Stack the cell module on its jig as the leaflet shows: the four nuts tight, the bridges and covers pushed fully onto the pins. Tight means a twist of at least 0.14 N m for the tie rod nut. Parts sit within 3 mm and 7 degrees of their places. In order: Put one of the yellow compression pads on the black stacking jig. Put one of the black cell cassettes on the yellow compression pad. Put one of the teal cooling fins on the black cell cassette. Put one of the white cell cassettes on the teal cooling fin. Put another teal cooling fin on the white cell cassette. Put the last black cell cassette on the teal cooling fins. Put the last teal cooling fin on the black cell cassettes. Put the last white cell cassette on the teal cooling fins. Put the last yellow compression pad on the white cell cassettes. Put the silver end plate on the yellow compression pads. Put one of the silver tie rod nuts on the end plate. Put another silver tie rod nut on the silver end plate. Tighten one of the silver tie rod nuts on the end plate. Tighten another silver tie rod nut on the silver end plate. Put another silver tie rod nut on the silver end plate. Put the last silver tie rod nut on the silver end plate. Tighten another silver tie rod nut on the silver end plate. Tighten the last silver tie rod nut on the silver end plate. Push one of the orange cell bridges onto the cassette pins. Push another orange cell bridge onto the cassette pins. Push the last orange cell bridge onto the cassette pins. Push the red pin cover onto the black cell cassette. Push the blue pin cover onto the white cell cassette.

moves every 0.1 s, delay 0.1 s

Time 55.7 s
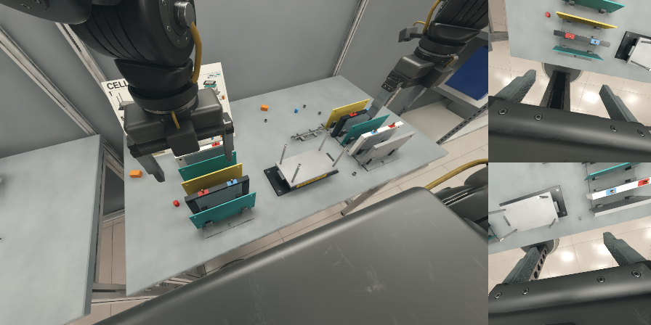C554 R593574345500600500594500534110e626496293 L476565295500600500594500534110e415484279

hold
R500498500 L500498500
R500493500e500494500 L500493500e500494500
R500486500e500486500 L500487500e500486500
R499480500e500479500 L500480499e500479500
R499475499e499476499 L499475499e500476499
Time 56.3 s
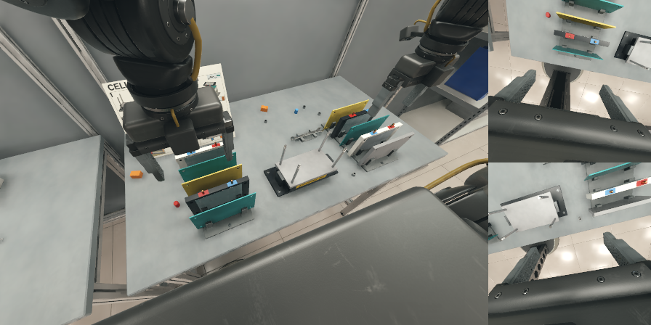C554 R593573345500600500594500534110e626496293 L476565295500600500594500534110e415484279

R500471499e498474498 L500471499e500475497
R500472500e499475498 L500473500e500475498
R500475500e500477500 L500476500e500476499
R500478500e500478501 L499478500e500477500
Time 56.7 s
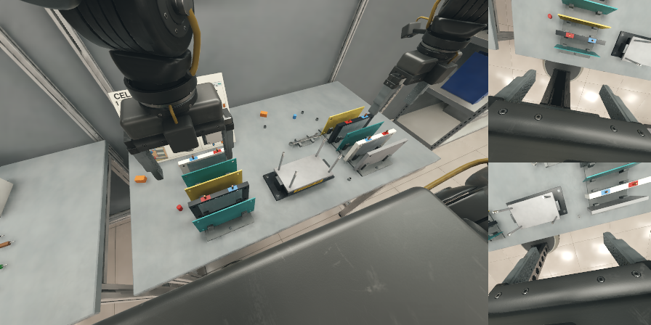C554 R593572345500600500594500534110e625495292 L476563295500600500594500534110e415483278

R500479500e500478501 L500479500e500479501
R500479500e500478500 L500478500e500479501
R499478500e500478500 L500478500e500478500
R500477499e500478500 L499478500e500478500
